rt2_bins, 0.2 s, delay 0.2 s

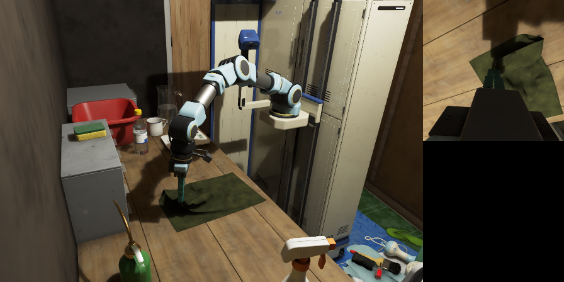R 495 -773 75, 3 -7 -100, -89 46 -6, 3. Camera 1288 -1018 676, -82 37 -43, 40 92 1

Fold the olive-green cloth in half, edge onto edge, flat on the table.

0 128 128 128 128 128 128 241
